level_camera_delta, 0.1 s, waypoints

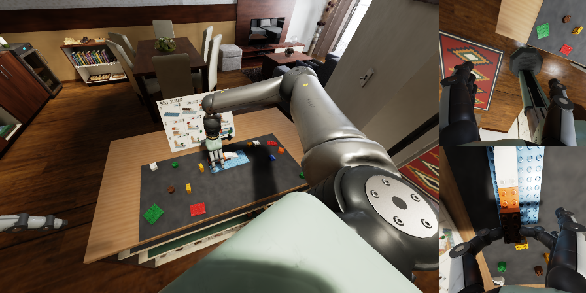R -32 611 483, -1 100 0, 34 0 -94, 24, tips 0 -24 130, 23 79 145, 0 19 131, -23 78 145. L -371 303 36, 1 100 0, 84 -1 54, 126, tips 0 76 145, 23 -74 147, 0 -74 147, -23 -74 147. Base. Head -33 48. Camera 687, 0 74 67, 100 0 0

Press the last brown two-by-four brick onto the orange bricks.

R499512500500501501485t500519489i500499500m500472481r500500500 L499500500500500501500 B500500500 E504499
